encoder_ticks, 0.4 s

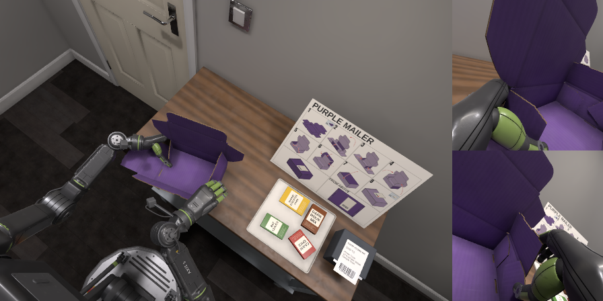R joints 33 22 -50 119 -21 -87 56, 532 -109 940, 54 -12 -83, 83 -11 55, 51, tips 15 14 124, 21 80 125, 4 80 125, -13 80 122, -28 83 109. L joints 27 12 -5 72 85 -55 -12, 592 93 877, 3 -90 -44, -95 11 -29, 93, tips 18 2 124, 21 -108 123, 4 -104 125, -13 -105 121, -28 -103 103. Torso joints 404. Base. Camera 326 -237 1810, 38 19 -91, 57 -82 7
2428,2300,1479,3403,1806,1056,2685,51,15,14,124,21,80,125,4,80,125,-13,80,122,-28,83,109,2356,2189,1991,2870,3013,1423,1910,93,18,2,124,21,-108,123,4,-104,125,-13,-105,121,-28,-103,103,404,0,0,2048

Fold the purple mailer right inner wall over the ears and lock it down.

2483,2276,1556,3402,2017,946,2564,74,15,3,125,21,94,125,4,91,125,-13,90,122,-28,90,109,2354,2189,1992,2867,3012,1425,1897,95,9,5,123,21,-105,124,4,-104,125,-13,-105,121,-28,-104,103,404,0,0,2048
